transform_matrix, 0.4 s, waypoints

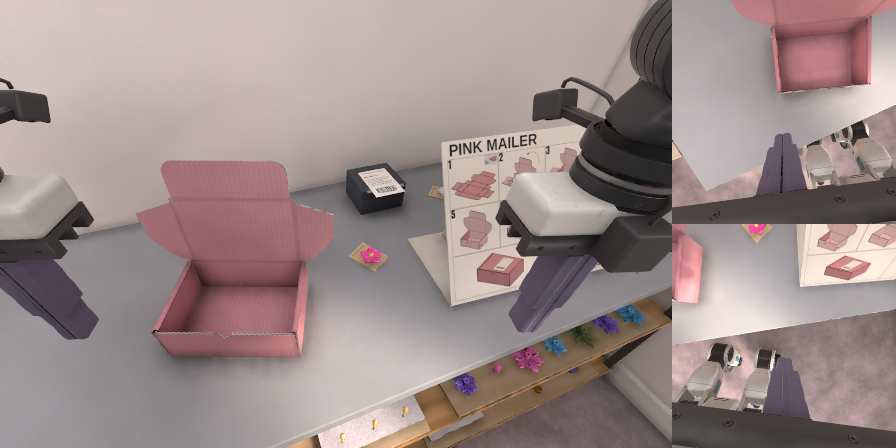R 331 -214 212, 0 0 -100, 0 -100 0, 0. L 343 257 213, 0 0 -100, 0 -100 0, 0. Base. Camera 155 -4 500, 76 -3 -65, -4 -100 0
right matrix: 1.000 -0.003 -0.001 0.331 -0.003 -1.000 0.001 -0.214 -0.001 -0.001 -1.000 0.212; gripper: 0.000
left matrix: 1.000 -0.005 0.000 0.343 -0.005 -1.000 -0.001 0.257 0.000 0.001 -1.000 0.213; gripper: 0.000
base: 0.000 0.000 0.000

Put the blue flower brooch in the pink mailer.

right matrix: 1.000 -0.012 -0.001 0.331 -0.012 -1.000 0.002 -0.215 -0.001 -0.001 -1.000 0.212
left matrix: 1.000 -0.005 0.001 0.343 -0.005 -1.000 -0.001 0.256 0.001 0.001 -1.000 0.213; gripper: 0.005
base: 0.000 0.000 -0.178
